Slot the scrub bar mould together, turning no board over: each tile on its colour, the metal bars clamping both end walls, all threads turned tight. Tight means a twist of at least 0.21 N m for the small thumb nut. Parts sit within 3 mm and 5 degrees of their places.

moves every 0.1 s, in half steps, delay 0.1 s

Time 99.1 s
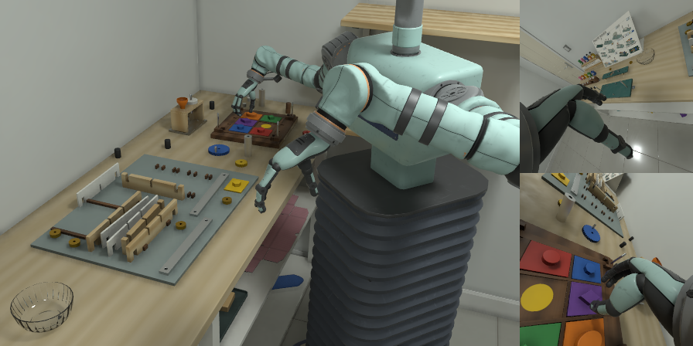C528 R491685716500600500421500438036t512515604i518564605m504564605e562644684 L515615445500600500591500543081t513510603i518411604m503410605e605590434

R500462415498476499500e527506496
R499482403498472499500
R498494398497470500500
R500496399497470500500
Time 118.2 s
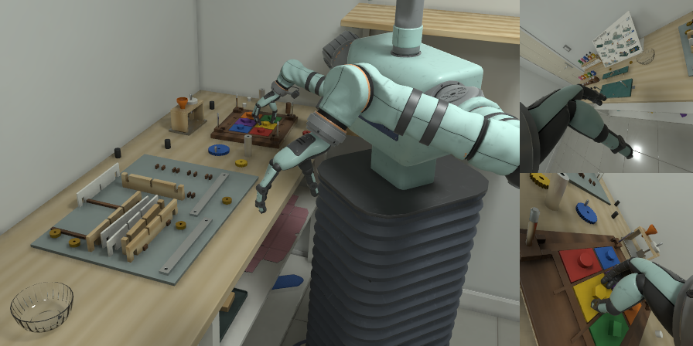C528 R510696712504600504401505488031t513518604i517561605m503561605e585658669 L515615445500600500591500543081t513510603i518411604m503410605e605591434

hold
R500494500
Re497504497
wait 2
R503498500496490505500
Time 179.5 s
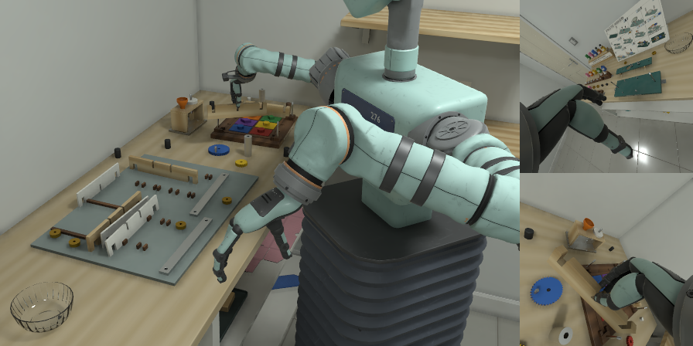C528 R486663676501600499475501597008t513528604i518549605m503549605e565630646 L502615402500600500591500542081t513510603i518411604m503410605e592591391

R518500541500536500500
R520502539501536498500
R520506539503538500500t502511497m500495498
R518512538502536501500
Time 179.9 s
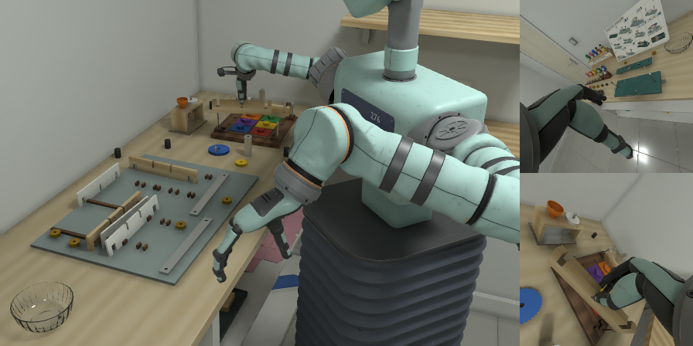C528 R490664685501600499504501600008t513528604i518549605m503549605e562629648 L502615402500600500591500542081t513510603i518411604m503410605e592591391

R518528538500534500500
R515546535500532500500
R509562520503520500500
R505566507
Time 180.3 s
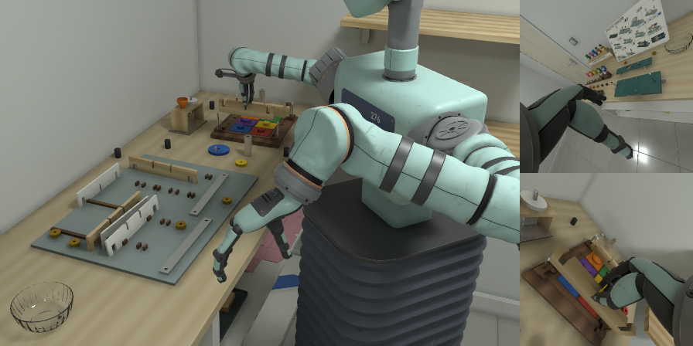C528 R493673693500600499529501596008t514528604i518549605m503549605e557633647 L502615402500600500591500542081t513510603i518411604m503410605e592591391

R503550500500500500500
R503530497
R503512497
R501500498
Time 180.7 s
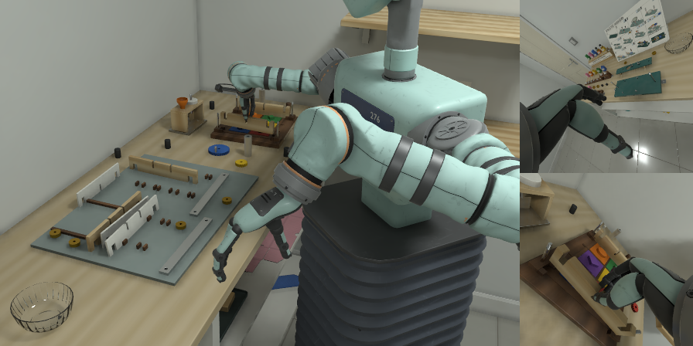C528 R493683693501600500530500595008t514528604i518549605m503549605e557636646 L501615403500600500591500542081t513510603i518411604m503410605e592591391

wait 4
R503496500
Rt500511496
hold
hold
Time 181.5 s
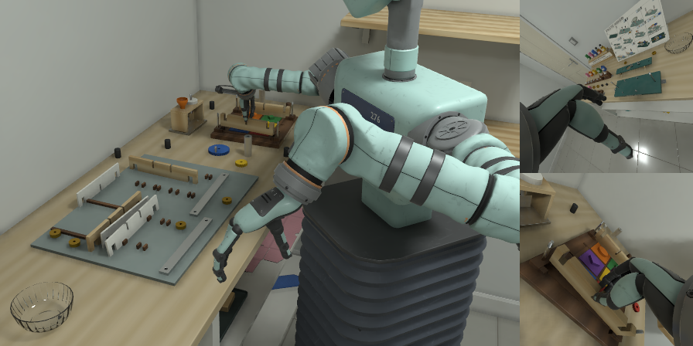C528 R493684693501600500530500595008t513528604i518549605m503549605e557636645 L502615402500600500591500542081t513510603i518411604m503410605e592591391

hold
hold
R500496497
hold
hold
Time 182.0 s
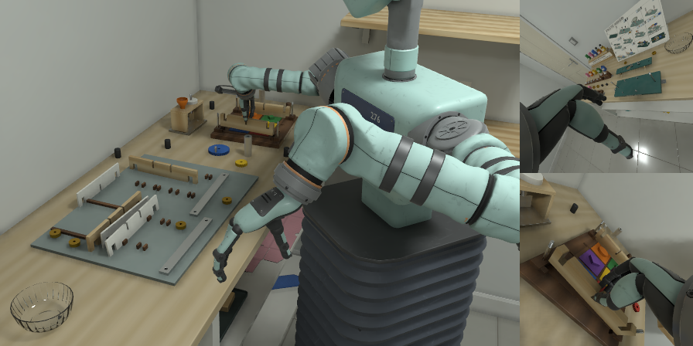C528 R493684693501600500530500595008t513528604i518549605m503549605e557636645 L501615402500600500591500542081t513510603i518411604m503410605e592591391

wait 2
R503496497501496498500
R503498497501492498500
R501500498501492498500
R501500498501494498500
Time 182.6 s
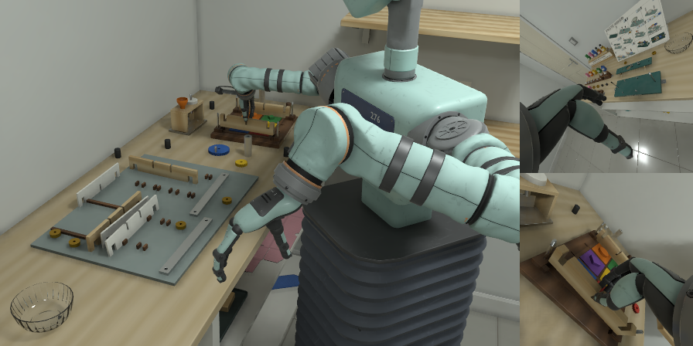C528 R493684693502600500526499596008t513528604i518549605m503549605e558636645 L501615402500600500591500542081t513510603i518411604m503410605e592591391

R501502498501496498500
R501506498500498500500
R501508498
R503504500
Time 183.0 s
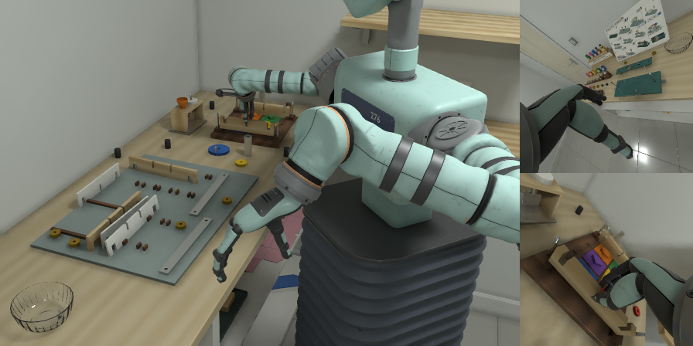C528 R493685692502600501524499597008t513528604i518549605m503549605e558636645 L502615402500600500591500542081t513510603i518411604m503410605e592591391

R503502500
hold
R502498501
hold
hold
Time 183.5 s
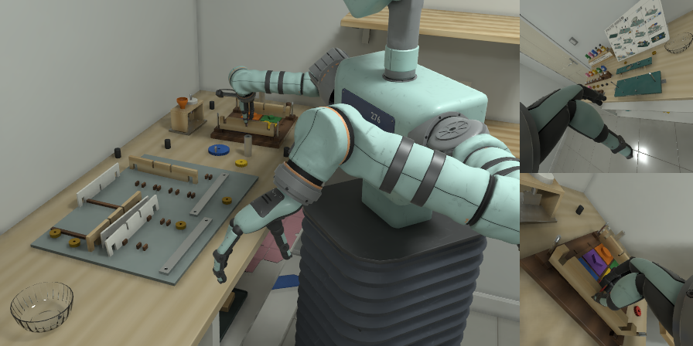C528 R493686692502600501524499597008t513528604i518549605m503549605e558637645 L502615402500600500591500542081t513510603i518411604m503410605e592591391

hold
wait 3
R502500501502500501500
hold
hold
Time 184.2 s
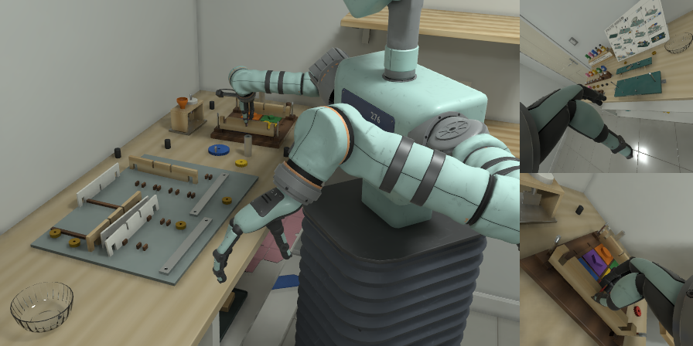C528 R493686693502600501524498597008t513528604i518549605m503549605e558637645 L502615402500600500591500542081t513510603i518411604m503410605e592591391

R503500503503500500500t499510497m501496498
hold
hold
hold
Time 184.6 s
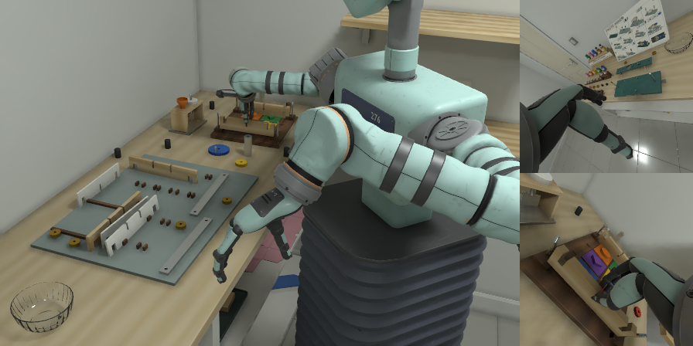C528 R493686693502600503524497597008t513528604i518549605m504549605e558637645 L502615402500600500591500542081t513510603i518411604m503410605e592591391

hold
R501500498
hold
R501500498
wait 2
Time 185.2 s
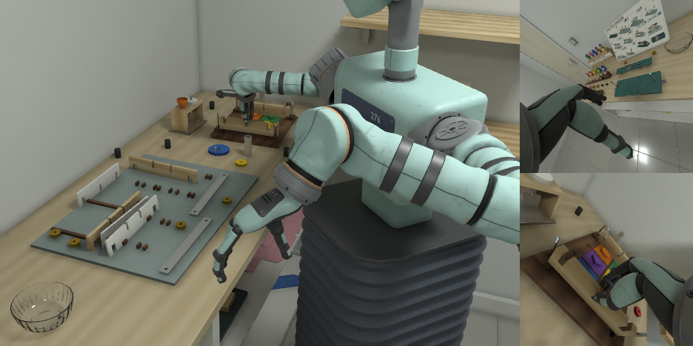C528 R493686692502600503524497597008t513528604i518549605m504549604e558637645 L502615402500600500591500542081t513510603i518411604m503410605e592591391

hold
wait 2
R503502503
hold
hold
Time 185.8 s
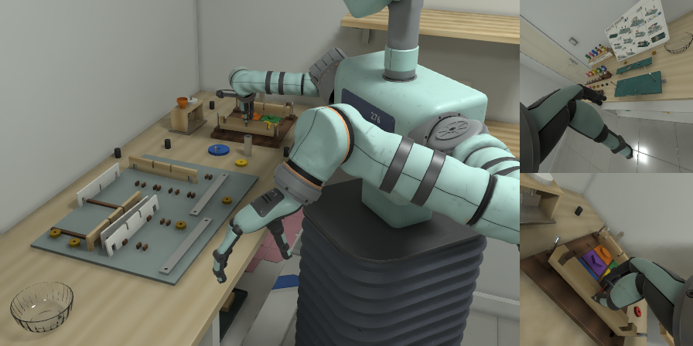C528 R493686693502600503524497597008t513528604i518549605m504549604e558637645 L502615402500600500591500542081t513510603i518411604m503410605e592591391

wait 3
R503500500
R500500500503500500500
R502500501
R503500500503500500500
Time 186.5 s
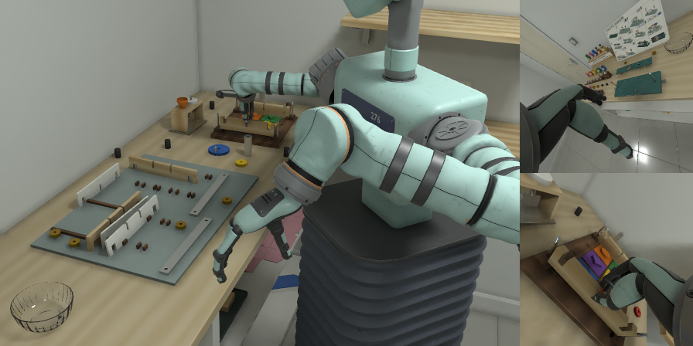C528 R493686693502600504524496597008t513528604i518549605m504549604e558637645 L502615402500600500591500542081t513510603i518411604m503410605e592591391

R502500501503500500500
R503500503
hold
R503502503t500511497
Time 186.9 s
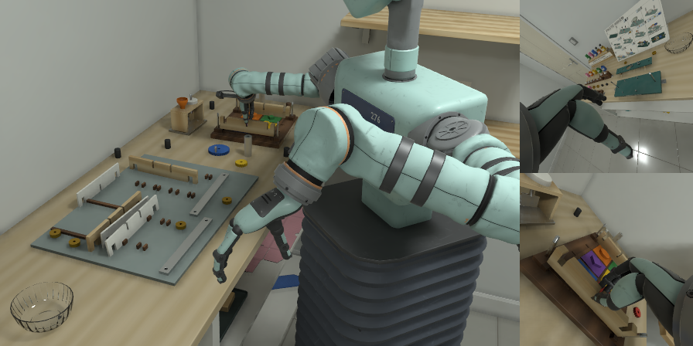C528 R494686693502600505524495597008t513528604i518549605m504549604e558637645 L502615402500600500591500542081t513510603i518411604m503410605e592591391

hold
R500496497
R499494494
hold
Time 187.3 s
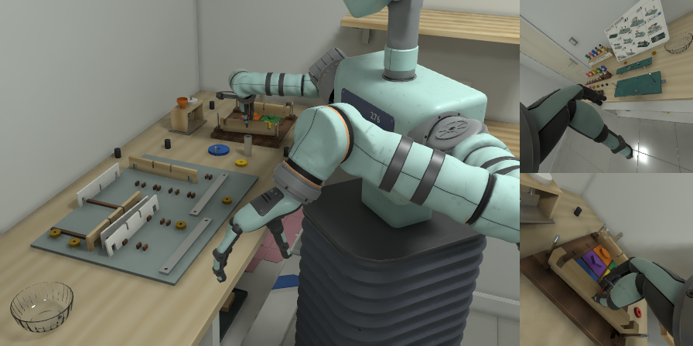C528 R493686693502600505524495597008t513528604i518549605m504549604e558637645 L502615403500600500591500542081t513510603i518411604m503410605e592591391

R503496497
R501498498
hold
R502496501
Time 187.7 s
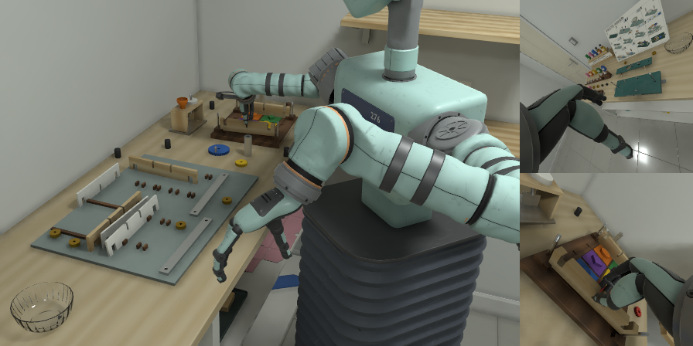C528 R493686692502600505524495597008t513528604i518549605m504549604e558637645 L501615402500600500591500542081t513510603i518411604m503410605e592591391

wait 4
Rt501511497
hold
hold
R503490500499500502500
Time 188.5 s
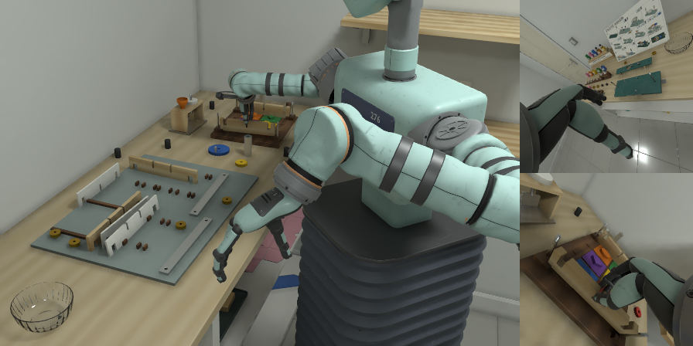C528 R493686693502600505524495597008t513528604i518549605m504549604e558637645 L501615402500600500591500542081t513510603i518411604m503410605e592591391

R503486500497502503500
R502490501495504506500
R502496501494504508500
R503496500495502506500
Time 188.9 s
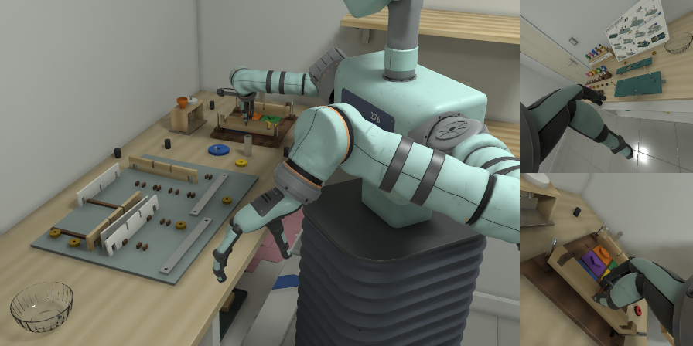C528 R493685693498600502526499596008t513528604i518549605m504549604e559637645 L502615402500600500591500542081t513510603i518411604m503410605e592591391

R503496500
hold
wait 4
R501498498500500497500
R501500498499500494500
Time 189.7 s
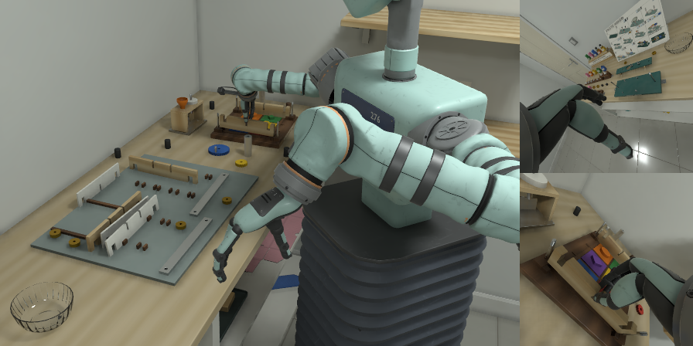C528 R493685693497600500526500596008t513528604i518549605m504549604e559637645 L502615402500600500591500542081t513510603i518411604m503410605e592591391

R500502500498500496500t502512496i499494498m500497499
R500504500
R503504500
hold
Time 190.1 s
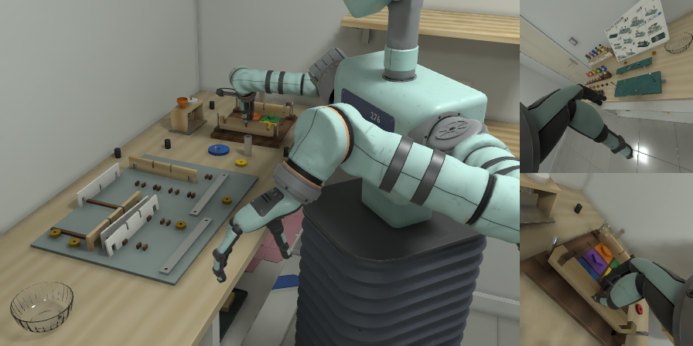C528 R493686693500600500526500596008t513528604i517549605m504549605e558638645 L501615402500600500591500542081t513510603i518411604m503410605e592591391

hold
hold
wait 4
R501498498
hold
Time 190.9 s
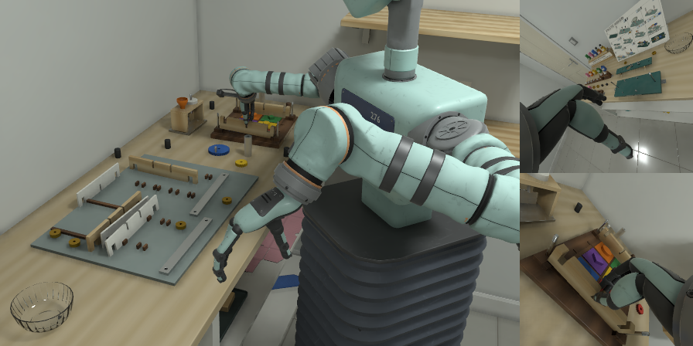C528 R493687693500600500526500596008t513528604i517549605m504549605e558638645 L502615402500600500591500542081t513510603i518411604m503410605e592591391

R501498498503500500500
hold
R504498498500498500500
R503498497500498500500
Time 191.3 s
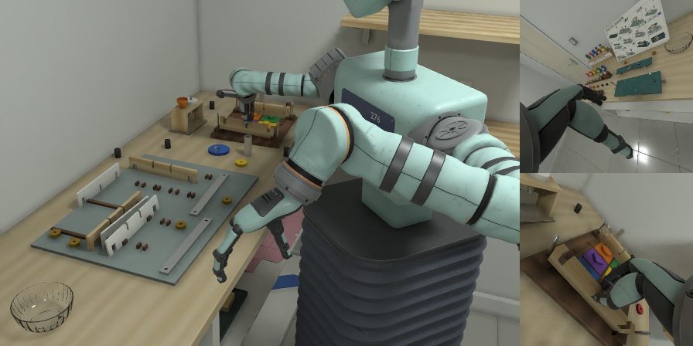C528 R494687692500600501526499597008t513528604i517550605m504549605e558638645 L502615402500600500591500542081t513510603i518411604m503410605e592591391

R501498498
hold
hold
hold
R502500501500502500500
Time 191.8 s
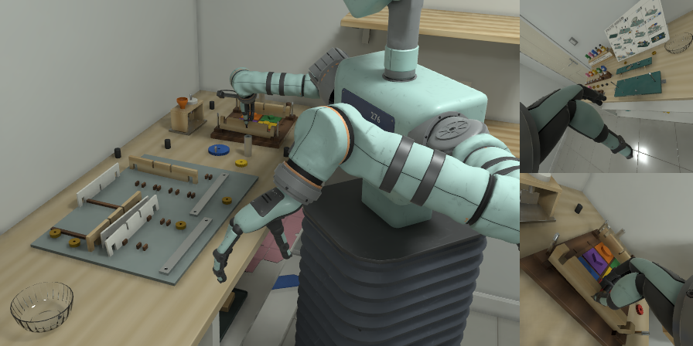C528 R494687692500600501525499597008t513528604i517550605m504549605e559638645 L502615402500600500591500542081t513510603i518411604m503410605e592591391

hold
R502498501500502500500
hold
hold
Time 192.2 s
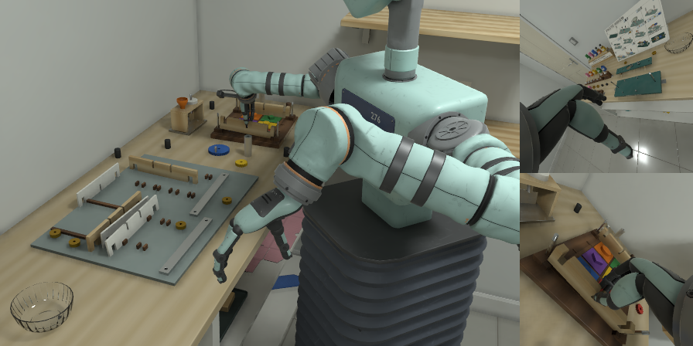C528 R494687693500600501527499596008t513528604i517550605m504549605e558638645 L502615402500600500591500542081t513510603i518411604m503410605e592591391

R501500498
R501500498500498500500
Rt501510497m500495498
hold
hold
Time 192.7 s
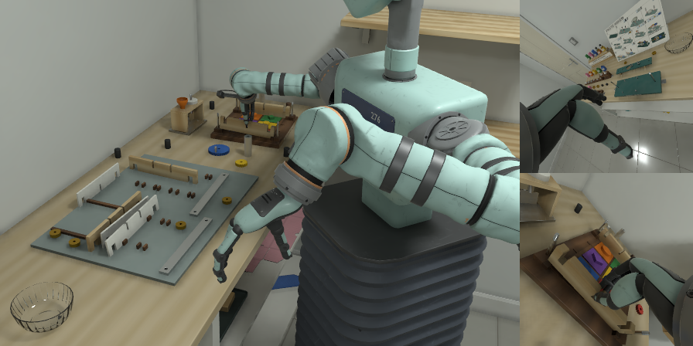C528 R494687692500600501526499597008t513528604i517550605m504549605e558638645 L502615402500600500591500542081t513510603i518411604m503410605e592591391

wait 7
R501500498500498500500
hold
R501500498500498500500
hold
R501500498500500500500
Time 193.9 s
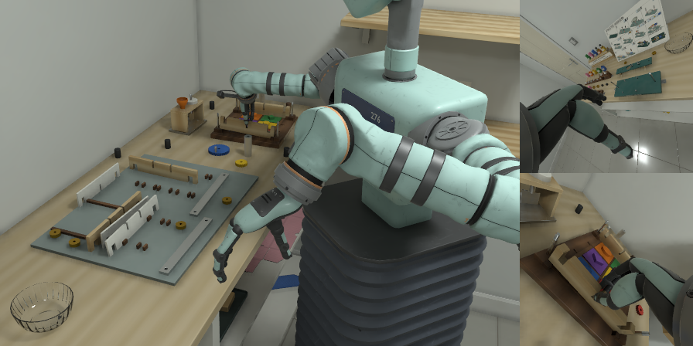C528 R494687692500600501525499597008t513528604i517550605m504549605e559638645 L502615402500600500591500542081t513510603i518411604m503410605e592591391

R503500500500502500500
hold
R502500501500502500500
hold
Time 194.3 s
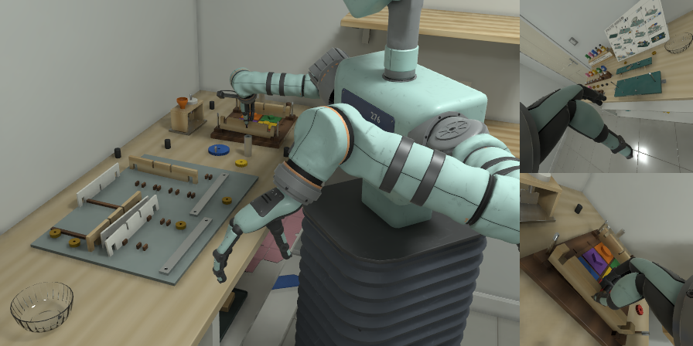C528 R494687692500600501526499597008t513528604i517549605m504549605e558638645 L502615402500600500591500542081t513510603i518411604m503410605e592591391

R502500501500502500500
R503500500500500500500
R501500498
hold
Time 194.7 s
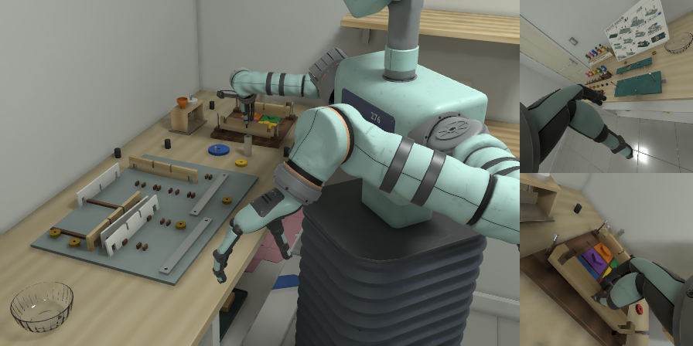C528 R494687692500600502526498597008t513528604i517550605m504549605e558638645 L502615402500600500591500542081t513510603i518411604m503410605e592591391

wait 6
R501490498
R500482500498500499500
R499486502498500493500
R497494500498500490500
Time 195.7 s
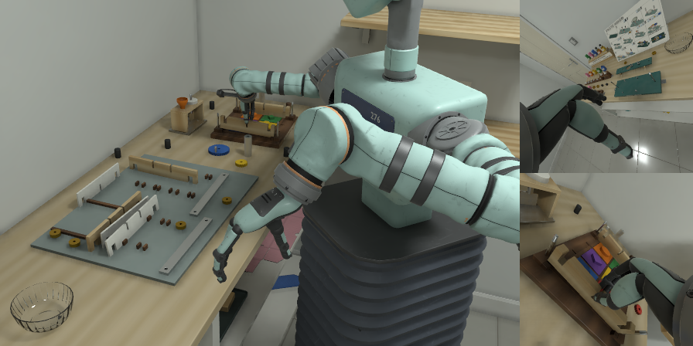C528 R494685693502600501526499597008t513528604i517549605m504549605e557637645 L502615403500600500591500542081t513510603i518411604m503410605e592591391

hold
hold
hold
hold
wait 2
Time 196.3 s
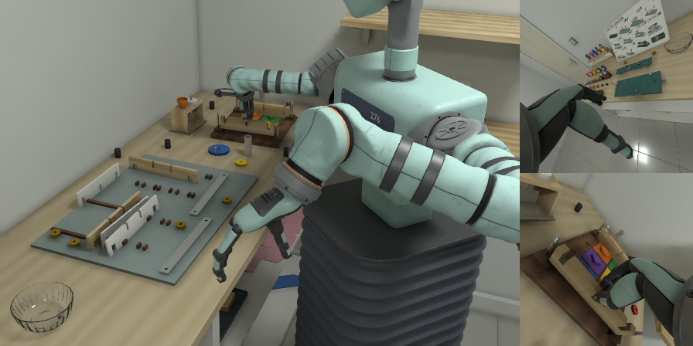C528 R493685693505600500526499597008t513528604i517550605m504549605e556637645 L502615402500600500591500542081t513510603i518411604m503410605e592591391

hold
R503496500500498500500
R503498500500496503500
R503502500500494503500
R503504500
R503504500502500501500
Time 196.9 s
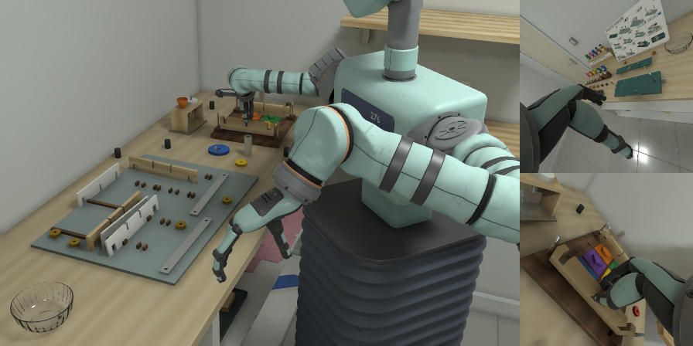C528 R493686693504600500523499597008t513528604i517550605m504549605e557637645 L502615402500600500591500542081t513510603i518411604m503410605e592591391

hold
hold
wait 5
R501498498
R501500498t500511497i501494498
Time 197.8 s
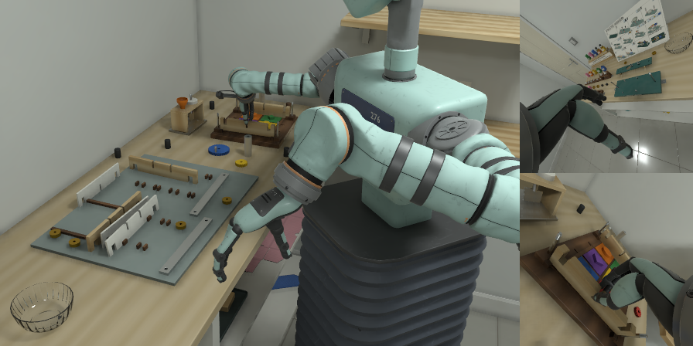C528 R493687693504600501523498597008t513528604i517550605m504549605e558637645 L502615402500600500591500542081t513510603i518411604m503410605e592591391

R501500498
R503500500
R503500500
R501500498
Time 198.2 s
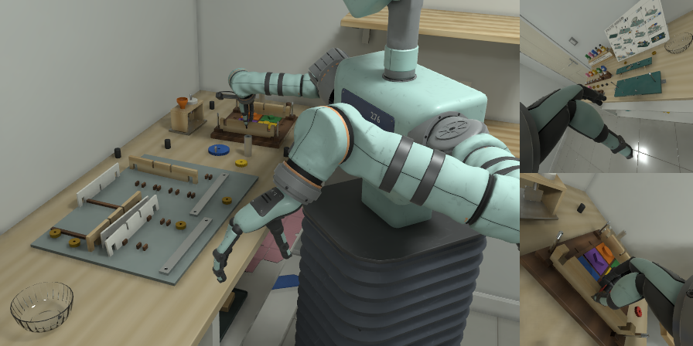C528 R494688693504600501523498597008t513528605i518549605m504549605e558638645 L501615402500600500591500542081t513510603i518411604m503410605e592591391

hold
R503498500
hold
R502498501
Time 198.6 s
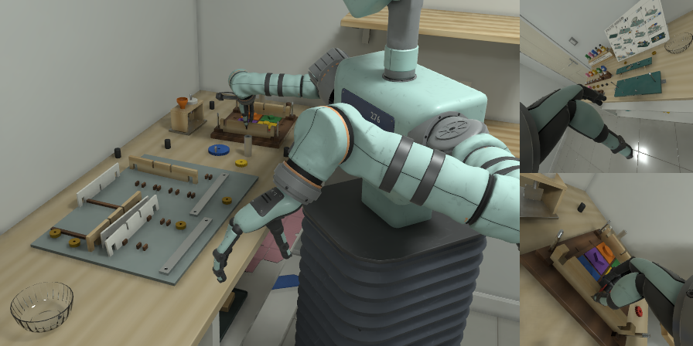C528 R494688693504600501523498597008t513528605i518549605m504549605e558638645 L501615402500600500591500542081t513510603i518411604m503410605e592591391

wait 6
R501500498t500506498i500497499m500498499
Rt501500500i500499500m500499500
Rt500499500i500501500m500501500
Rt500498500i500502500m500502500
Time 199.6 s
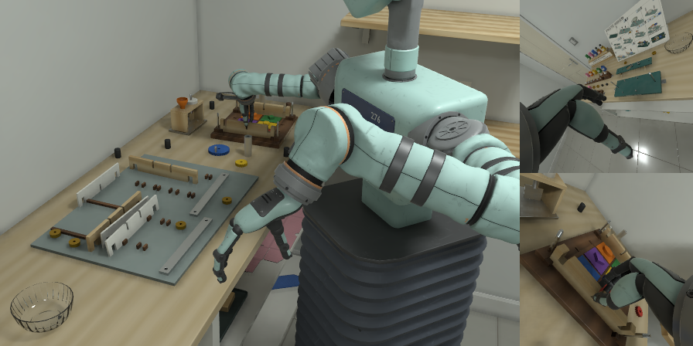C528 R494688693504600501523498597011t514527605i519550605m504549605e557638645 L502615402500600500591500542081t513510603i518411604m503410605e592591391

Rt500498500i500502500m500503500
Rt500497500i500503500m500503500
Rt499495500i500505500m500505500
Rt499496500m500505500
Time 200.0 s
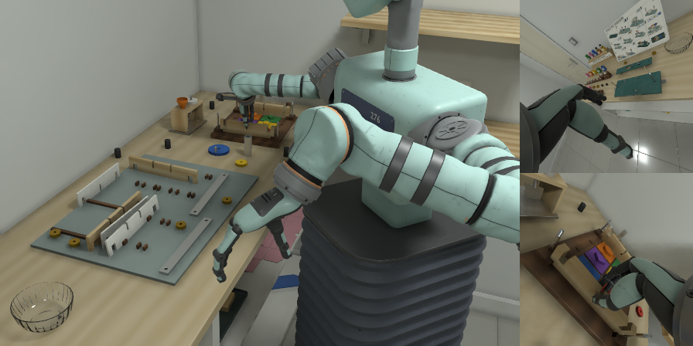C528 R494689693504600501523498597017t513524605i519554605m504553605e557638645 L501615403500600500591500542081t513510603i518411604m503410605e592591391

Rt499498500i499503500
hold
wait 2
R503494500
R503492500
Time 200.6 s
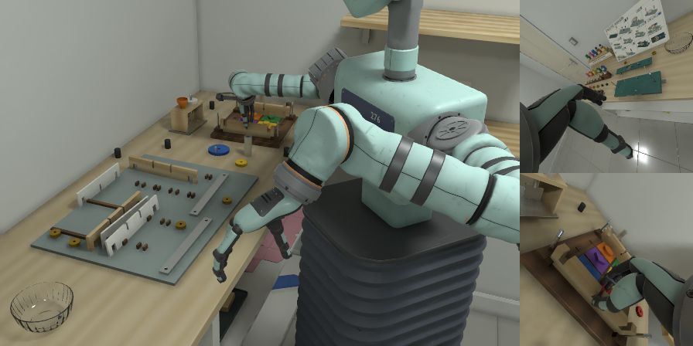C528 R494688693504600501523498597023t513521605i518557605m504557605e558638645 L501615402500600500591500542081t513510603i518411604m503410605e592591391

hold
hold
hold
R500484497499498502500
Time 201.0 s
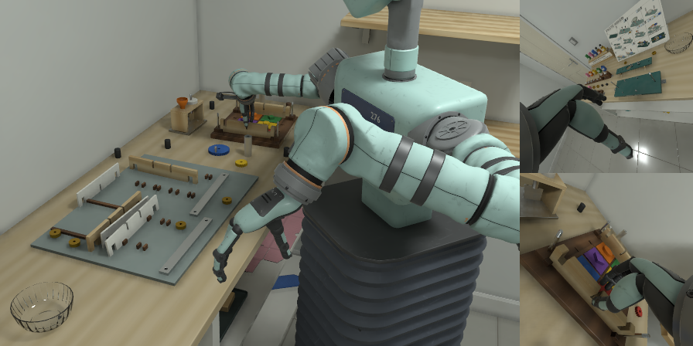C528 R494688693504600501523498597023t513521605i518557605m504557605e558638645 L502615402500600500591500542081t513510603i518411604m503410605e592591391

R495470491499496502500
R482468468500490500500
R468472441500484500500e497494503
R459484423500480500500e493498502
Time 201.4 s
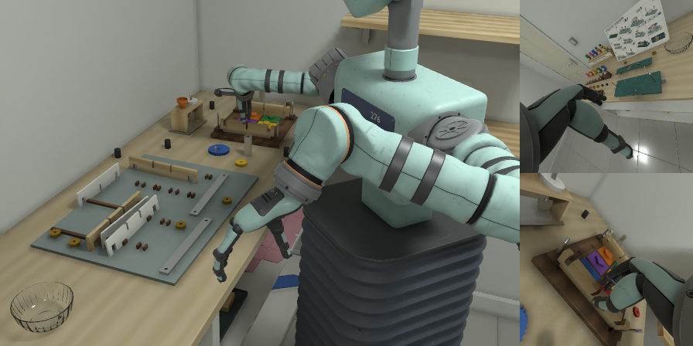C528 R491683688503600501517499599023t513521605i518557605m504557605e558637645 L502615403500600500591500542081t513510603i518411604m503410605e592591391

R451492414499476502500
R448496409499474502500
R448498409500472500500
R448498409497472500500
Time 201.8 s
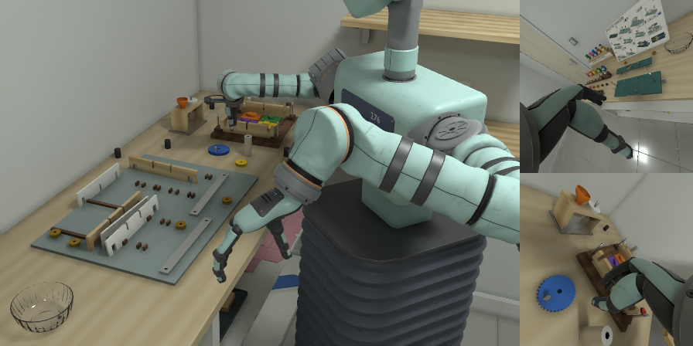C528 R478682666503600502496498600023t513521605i518557605m504557605e553638645 L501615402500600500591500542081t513510603i518411604m503410605e592591391

R450496410497474500500
R450496410497474500500
R450498410497474500500
R450498410499474502500
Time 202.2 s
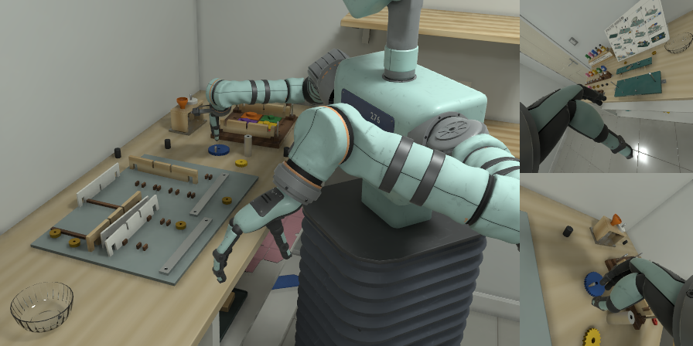C528 R467682646502600502476499597023t513521605i518557605m504557605e543640644 L501615402500600500591500542081t513510603i518411604m503410605e592591391

R450496410499474502500
R450496410497472500500
R451496411497472500500
R452496410497474500500
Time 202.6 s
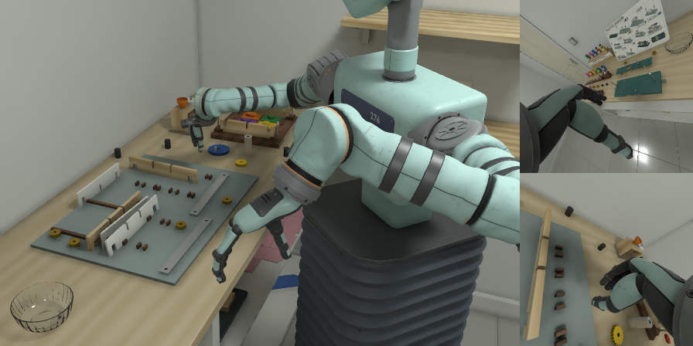C528 R455682626502600502456499590023t513521605i518557605m504557605e530643640 L501615402500600500591500542081t513510603i518411604m503410605e592591391

R451496408499474502500
R450496410499474502500
R450498410497474500500
R450498410497474500500
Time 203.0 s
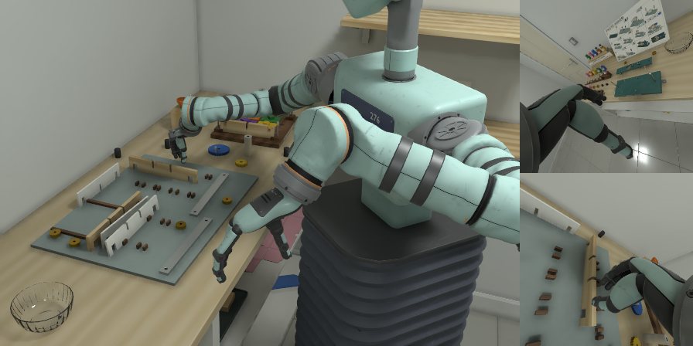C528 R443682605502600502439500579023t513521605i518557605m504557605e515647633 L501615402500600500591500542081t513510603i518411604m503410605e592591391

R450496410496472502500
R450498410496472502500
R451498411499474502500
R450498410499474502500
